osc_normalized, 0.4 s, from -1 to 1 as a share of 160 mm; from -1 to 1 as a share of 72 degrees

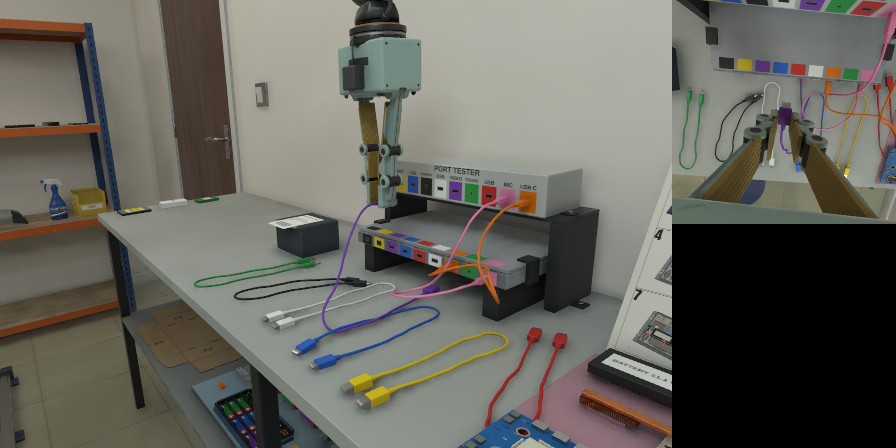R 785 -330 197, 1 0 -100, -5 -100 0, 19. Camera 268 -917 343, 56 79 -25, 81 -59 -4

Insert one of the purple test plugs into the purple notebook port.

[0.065, 0.276, -0.461, 0.002, 0.000, 0.037, 1.00]
